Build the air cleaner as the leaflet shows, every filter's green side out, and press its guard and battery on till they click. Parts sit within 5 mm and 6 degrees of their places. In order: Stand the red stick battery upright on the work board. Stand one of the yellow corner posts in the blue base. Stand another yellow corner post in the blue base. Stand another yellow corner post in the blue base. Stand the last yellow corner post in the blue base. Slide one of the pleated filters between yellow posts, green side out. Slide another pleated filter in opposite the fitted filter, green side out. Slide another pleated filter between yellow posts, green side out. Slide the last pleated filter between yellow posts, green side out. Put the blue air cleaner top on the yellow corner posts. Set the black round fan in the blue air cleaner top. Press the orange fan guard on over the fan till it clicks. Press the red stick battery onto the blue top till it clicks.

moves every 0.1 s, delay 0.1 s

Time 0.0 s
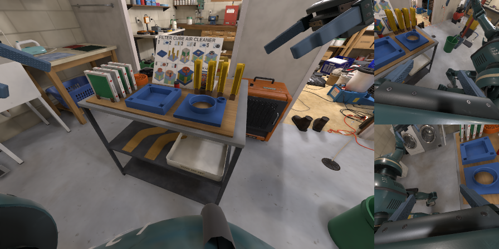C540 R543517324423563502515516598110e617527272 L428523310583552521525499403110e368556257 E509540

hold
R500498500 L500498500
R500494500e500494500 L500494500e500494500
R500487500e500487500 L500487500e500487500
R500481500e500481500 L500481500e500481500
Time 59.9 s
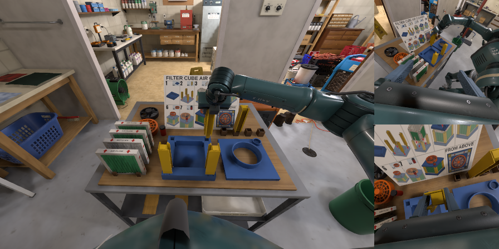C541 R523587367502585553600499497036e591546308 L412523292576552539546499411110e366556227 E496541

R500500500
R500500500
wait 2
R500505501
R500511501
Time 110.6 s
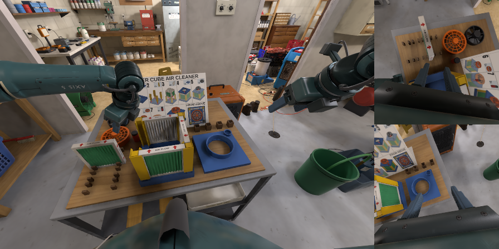C541 R572560335497583555600500505070e630540262 L437582339455589512523498597037e399523293 E496541

L464514494500481500500
L463515494500481500500
L463517493500483500500
L465517494500485500500
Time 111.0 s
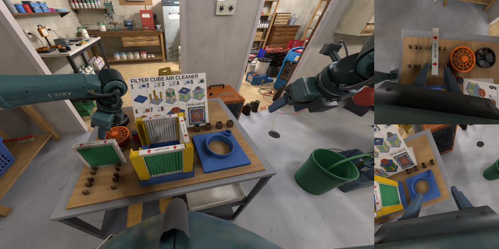C541 R572560335497583555600500506070e630540262 L421589336454589499495498600037e392528289 E496541

L474514495500489500500
L484511497500493500500
L492506499
L498502500500499501500
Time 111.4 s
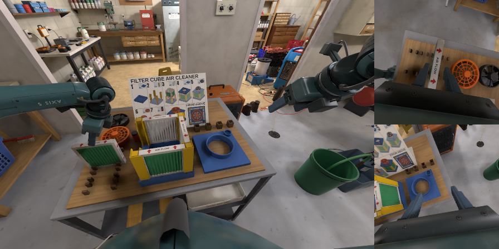C541 R572560335497583555600500505070e630540262 L411594334455589492480498598037e387532284 E496541

L500500500
L501500500500500500500
L500500500
hold
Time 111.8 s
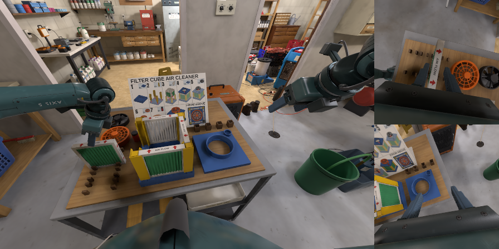C541 R572560335497583555600500505070e630540262 L411594334454589492480498598037e386532284 E496541

hold
hold
L499508499500500499500
L497517498499500499500
L494524498499500499500
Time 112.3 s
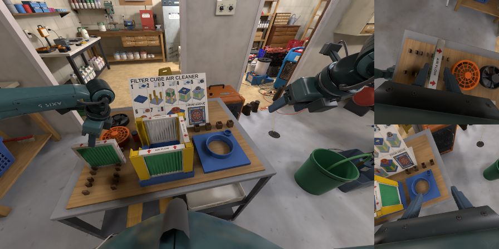C541 R572560335497583555600500505070e630540262 L411597334455589492480498598037e386532284 E496541

L492524498e498508499
L493520498e498504498
Re500499499 L495514499
L497507500
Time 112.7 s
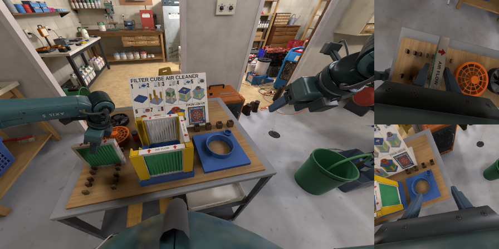C541 R572559335497583555600500505070e630540262 L408605333456589491480499598037e385535284 E496541

hold
hold
hold
L500500500500500500481
hold
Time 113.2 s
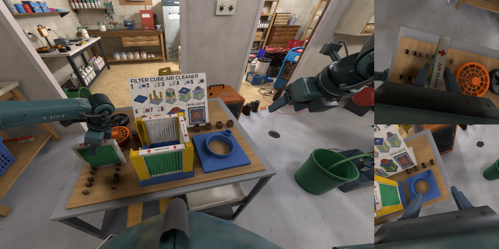C541 R572559335497583555600500505070e630540262 L407607333456589492480499598037e385536284 E496541

hold
hold
hold
hold
L500491500
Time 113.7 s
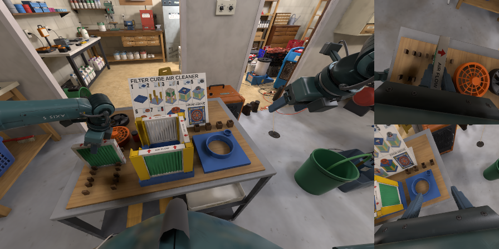C541 R572559335497583555600500505070e630540262 L407607333456589492480499598020e385536284 E496541

L500482500
L501475500500501500500
L502472500500503500500
L503467501500509500500
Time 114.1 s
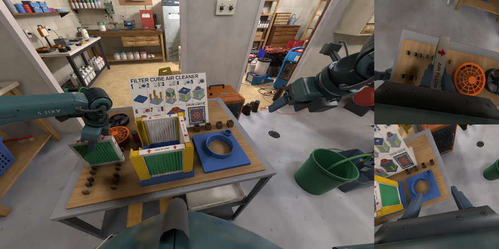C541 R572559335497583555600500505070e630540262 L407601333456589492480499598020e385533283 E496541

L505464501500514500500
L508465502500517500500
L510469502499519500500
L512472502499519500500
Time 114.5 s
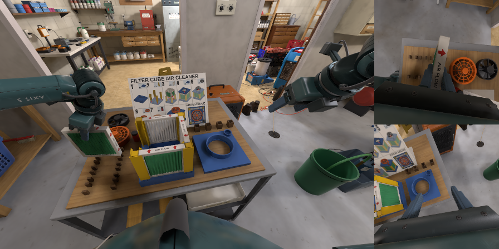C541 R572559335497583555600500505070e630540262 L409586334455589500498499600020e383528280 E496541

L513474501500518500500
L514476501500518500500
L514478502500519500500
L515479502500519500500
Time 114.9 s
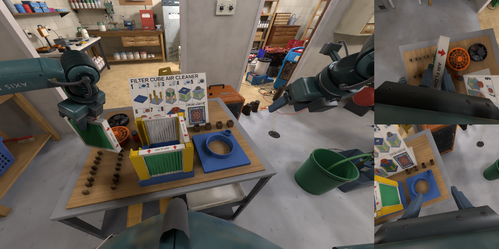C541 R572559335497583555600500505070e630540262 L415574334457589513526499596020e383523278 E496541

L516480502500518500500
L517480502500518500500
L517480503500519500500e502488497
L518481503500519500500e503489498
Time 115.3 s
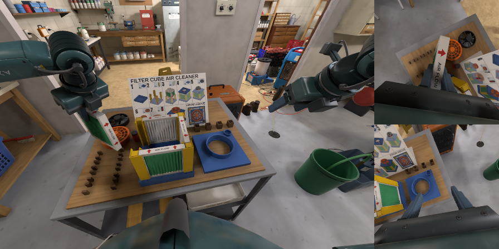C541 R572559335497583555600500505070e630540262 L422566335462589524552499585020e383520277 E496541

L519482502499518500500
L520482503499518499500
L520482503500518499500
L522483503500519500500
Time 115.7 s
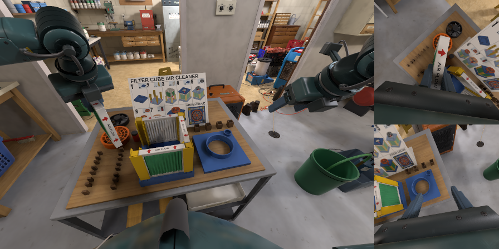C541 R572559335497583555600500505070e630540262 L430557336470589533574499568020e385516276 E496541

L525485503500519500500
L528489503500518500500
L530494503500518500500
L530504503500517500500
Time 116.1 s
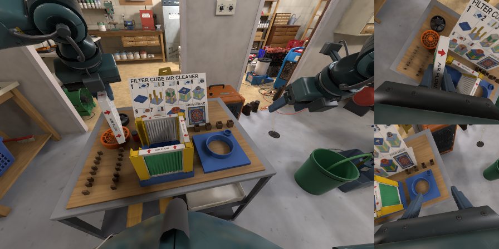C541 R572559335497583555600500505070e630540262 L440551338480589541589499545020e387514278 E496541

L527511502500515499500
L519514501500511499500e504502505
L510512500500507500500
L504507500500504500500
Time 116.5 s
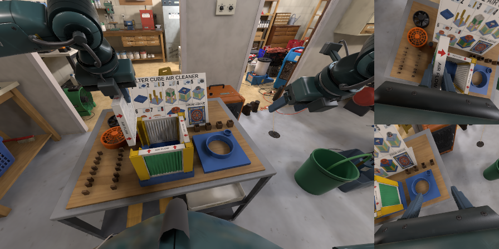C541 R572559335497583555600500505070e630540262 L451554338490589544597499524020e390514282 E496541

hold
hold
L500500500
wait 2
L500505501501500500500
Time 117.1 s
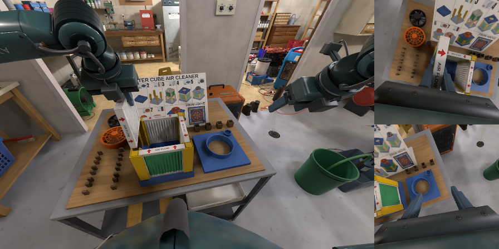C541 R572559335497583555600500505070e630540262 L453556339492589544598499521020e390515282 E496541

L500510502502501500500
L500512501
L500512500
L500517500
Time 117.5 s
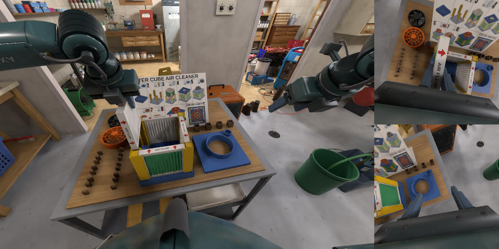C541 R572559335497583555600500505070e630540262 L453559339492588546598499520020e390516282 E496541

L500523500
L500530499
L500534499
L500536500
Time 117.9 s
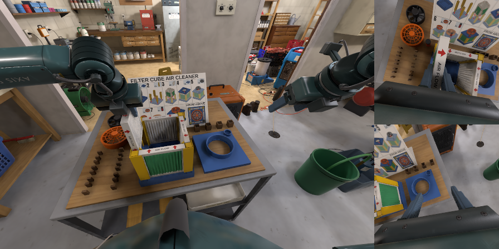C541 R572559335497583555600500505070e630540262 L453569339492588546598499520020e389521283 E496541

L500537500e501513505
L500537499
L500535499
L500529499
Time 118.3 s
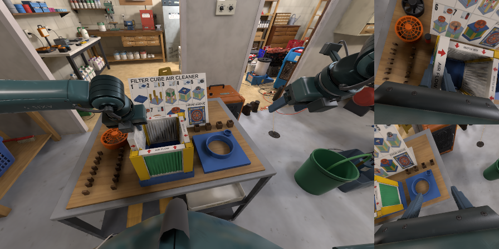C541 R572560335497583555600500505070e630540262 L453585339491588546598499520020e389527285 E496541

L500521500
L500515500
L500512499
L500506500
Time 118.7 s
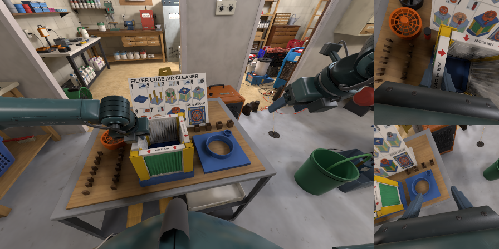C541 R572560335497583555600500505070e630540262 L453595339491588546598499520020e389533287 E496541

hold
L500501500
hold
L500501500500500500514
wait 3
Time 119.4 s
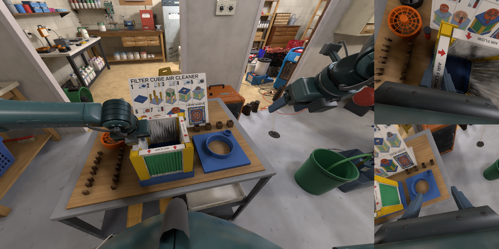C541 R572560335497583555600500505070e630540262 L453597339491588546598499520020e389533287 E496541

hold
hold
hold
hold
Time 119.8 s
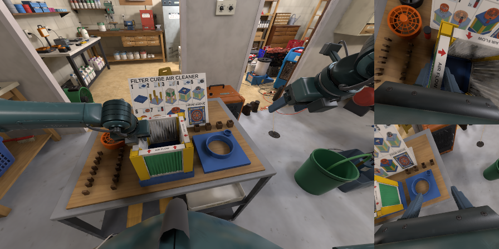C541 R572560335497583555600500505070e630540262 L453597339491588546598499520034e389533287 E496541

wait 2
R496509506500497500500 L500490500
R492519512500493500500 L500480500
R488528518499488500500 L500473500e499484496
R485534522499484500495 L499469500
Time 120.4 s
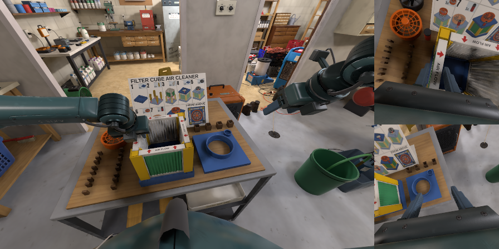C541 R570565338493584555599500513070e630541263 L453592339491588546598499520034e389532287 E496541

R484535523499482500500 L497466500
R484533521499481500495 L493464498500501500536
R485531520499481500495 L482464494501502500500
R486531519500481500495 L470466489502503500500
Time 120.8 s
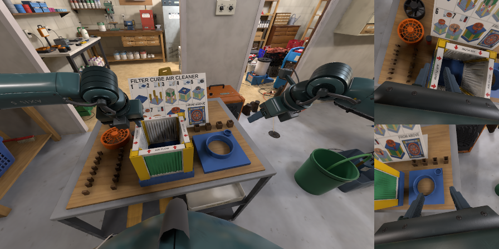C541 R563580347480585549592500539060e628545268 L450577338492588547598499519040e387525283 E496541

R486529518500482500495 L461472485502504500500
R487529517499482500495 L456478483503505500500
R487530517499481500495 L455482483503505500500
R486531517500481500495e487510520 L455483483503505500500
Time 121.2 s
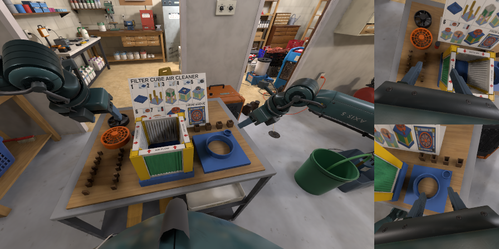C541 R557593355467585541578500562050e624550274 L433565332495586551599498513070e375525266 E496541

R486532518500482499495 L458485485502504500500
R486533519500482499495 L462487487502503500500
R486535517500483499495 L472490491
R487534515500485500495 L482494494501501500500
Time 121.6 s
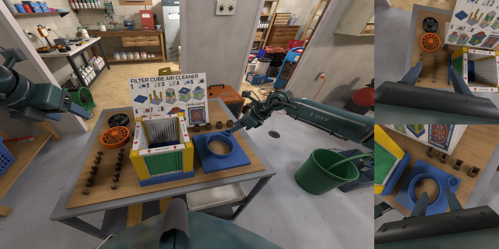C541 R551607363459586530559500581040e618555283 L416559325498584554600498507070e366532246 E496541

R490526511500489500495 L491497498
R494517507500494500495
R497508503500497500495
R499504501
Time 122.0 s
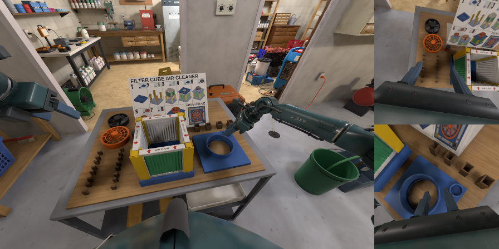C541 R548617367455586523547500588030e611561290 L412558324498584555600498507070e365534241 E496541

hold
hold
hold
R500507502501501499500
R500516503501502498500
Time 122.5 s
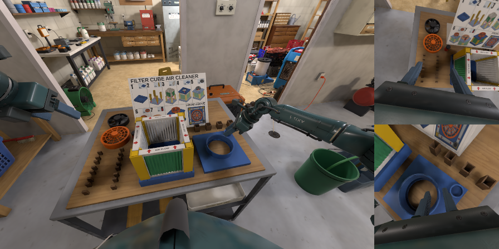C541 R547618367455586523546501589030e610561290 L412558324498584555600498507070e365534241 E496541

R497524504500501498500 L500500500
R493527505
R492523504
R495516503
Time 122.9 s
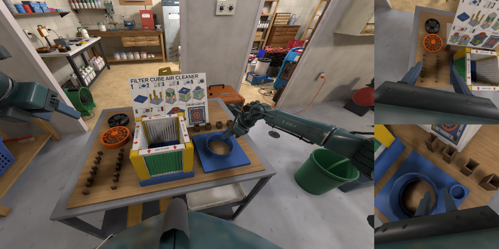C541 R546627369457587524547499588030e607565292 L412558324498584555600498507070e365534241 E496541

R498507501
hold
R500500500
hold
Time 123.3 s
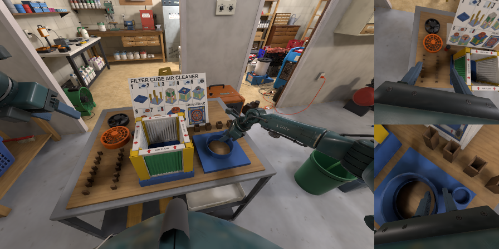C541 R545631369457587524547499588030e605567293 L412558324498584555600498507070e365534241 E496541

R500500500500500500470
hold
hold
hold
hold
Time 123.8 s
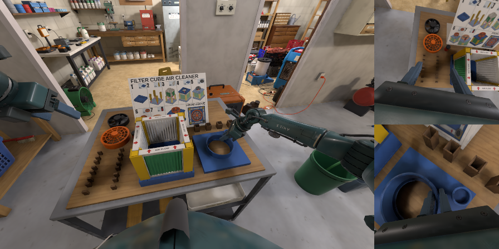C541 R545631369457587524547499588010e605567293 L412558324498584555600498507070e365534241 E496541

hold
hold
hold
R501489500500501500500
R503477500500503500500
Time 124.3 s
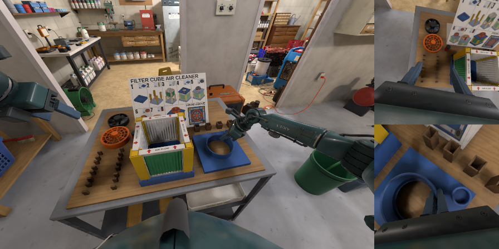C541 R545631369457587524547499588006e605567293 L412558324498584555600498507070e365534241 E496541

R508462499500508500500
R513452498500512500500
R516448497500515500500
R516448497500517501500
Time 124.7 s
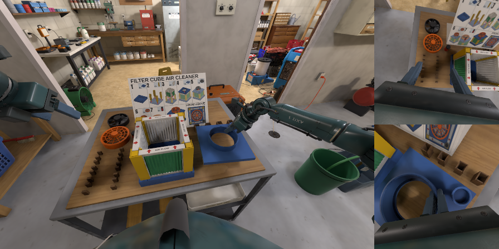C541 R549614369461587530559498581006e611560290 L412558324498584555600498507070e365534241 E496541

R515451495499518501500e513477491
R513452494499518500500
R509455493500518500500
R504457491500518501500
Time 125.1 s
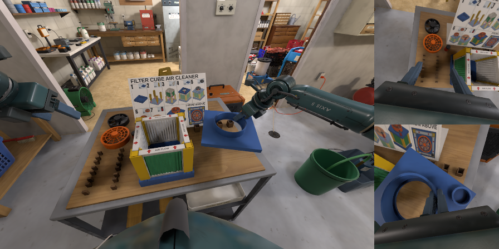C541 R555593367471587540578498562006e617551286 L412558324498584555600498507070e365534241 E496541

R496461489499518501500
R488465486499518500500
R478472484500518500500
R471480483500518501500
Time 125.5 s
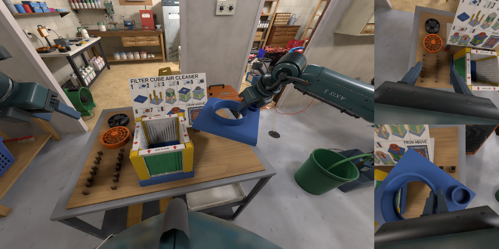C541 R552577362483587546592498539006e617545286 L412558324498584555600498507070e365534241 E496541

R467487483500519501500
R465492482500519501500
R463496481499518501500e470493528
R461498481499517501500e466492527
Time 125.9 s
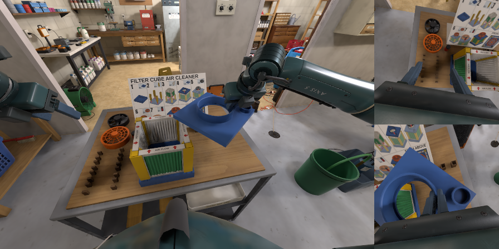C541 R538572354496587550599498512006e608543296 L412558324498584555600498507070e365534241 E496541

R459500481500518501500e459493528
R458501481500518501500e453494527
R456502481499518501500e451483523
R454503480500517501500e447471519 Le501497499
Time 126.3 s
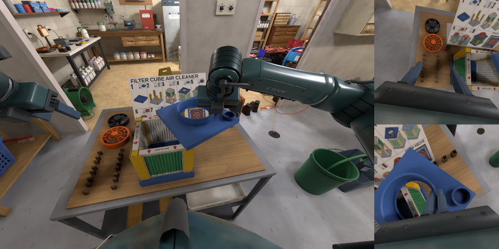C541 R520573346509587549599498485006e591539308 L412558324498584555600498507070e365534241 E496541

R452505480500517501500e443466513
R452506481500516502500e441467507
R456507483500514501500e445473502
R462507486500511501500e451479498
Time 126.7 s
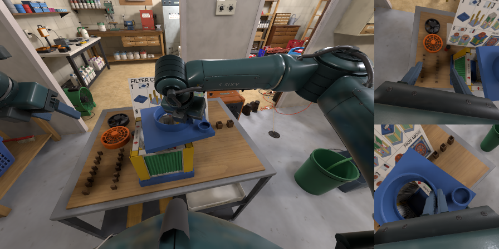C541 R500575338521587545592498461006e567526314 L412558324498584555600498507070e365534241 E496541

R472507490500507501500e464482495
R483506494500504501500
R492503497
R497501499
